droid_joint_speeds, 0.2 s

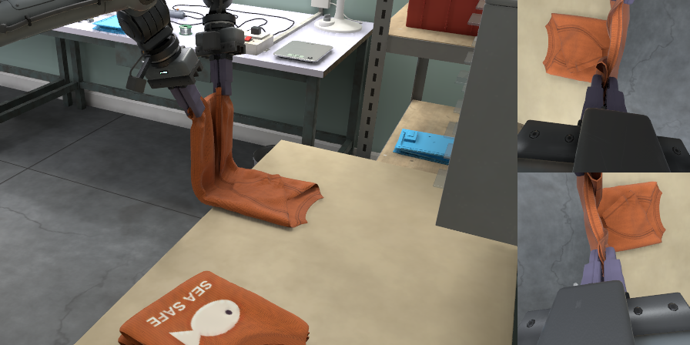R joints 62 39 -68 116 -74 -25 62, 453 -65 949, 26 38 -89, 96 -1 27, 7. L joints 55 35 -59 115 -81 -28 60, 455 52 949, 26 -38 -89, -96 0 -28, 8. Torso joints 432. Base. Camera 964 -964 1366, -34 81 -47, 92 40 4

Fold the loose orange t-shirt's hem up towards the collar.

[0.00, 0.00, 0.00, 0.00, 0.00, 0.00, 0.00, 0.91, 0.03, -0.03, -0.02, -0.04, -0.04, 0.00, 0.01, 0.91, 0.000, 0.000, 0.000, 0.00]
